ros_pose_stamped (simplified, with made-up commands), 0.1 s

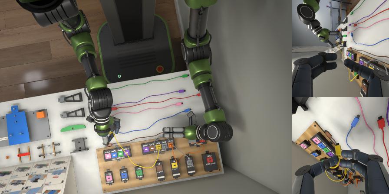R 494 -159 92, 36 19 -91, -84 48 -23, 2, tips 0 -11 129, 12 10 131, -12 7 130. L 524 43 155, -16 -95 -25, 9 24 -97, 15, tips 0 17 130, 12 -15 130, -12 -15 130. Base. Camera 461 -22 1401, -7 2 -100, 17 98 0
right_pose: {position: {x: 0.4942, y: -0.1593, z: 0.0925}, orientation: {x: -0.508, y: 0.836, z: -0.013, w: 0.207}}
right_gripper: {position: 0.0020}
right_thumb: {thumb_x: 0.0000, thumb_y: -0.0107, thumb_z: 0.1287}
right_index: {index_x: 0.0115, index_y: 0.0101, index_z: 0.1310}
right_middle: {middle_x: -0.0115, middle_y: 0.0066, middle_z: 0.1296}
left_pose: {position: {x: 0.5242, y: 0.0434, z: 0.1551}, orientation: {x: -0.084, y: -0.787, z: 0.610, w: 0.034}}
left_gripper: {position: 0.0145}
left_thumb: {thumb_x: 0.0000, thumb_y: 0.0167, thumb_z: 0.1297}
left_index: {index_x: 0.0115, index_y: -0.0153, index_z: 0.1305}
left_middle: {middle_x: -0.0115, middle_y: -0.0145, middle_z: 0.1304}
base: {forward: 0.0000, left: 0.0000, turn_left: 0.000}

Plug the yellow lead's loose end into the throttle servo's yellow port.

right_pose: {position: {x: 0.4902, y: -0.1959, z: 0.0783}, orientation: {x: -0.564, y: 0.817, z: -0.009, w: 0.119}}
right_gripper: {position: 0.0000}
right_thumb: {thumb_x: 0.0000, thumb_y: -0.0067, thumb_z: 0.1267}
right_index: {index_x: 0.0115, index_y: 0.0052, index_z: 0.1290}
right_middle: {middle_x: -0.0115, middle_y: 0.0050, middle_z: 0.1286}
left_pose: {position: {x: 0.5247, y: 0.0432, z: 0.1550}, orientation: {x: -0.084, y: -0.787, z: 0.610, w: 0.034}}
left_thumb: {thumb_x: 0.0000, thumb_y: 0.0165, thumb_z: 0.1296}
left_index: {index_x: 0.0115, index_y: -0.0150, index_z: 0.1303}
left_middle: {middle_x: -0.0115, middle_y: -0.0148, middle_z: 0.1306}
